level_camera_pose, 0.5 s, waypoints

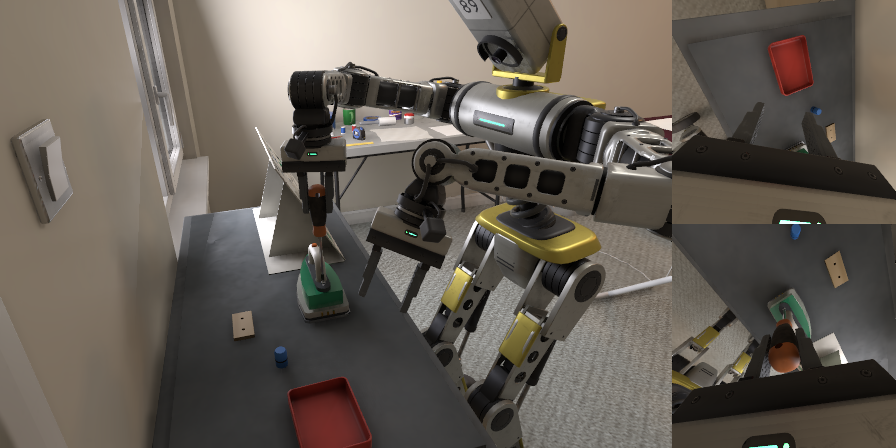R -48 323 758, 0 100 0, -100 0 7, 33. L 56 383 548, -37 91 -18, -92 -32 24, 54. Base. Camera 574, -2 43 90, 100 4 0
R488581439500600500400500507033 L514596387463591482408468524054 B500500500

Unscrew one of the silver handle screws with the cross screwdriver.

R488581440500600500459500591000
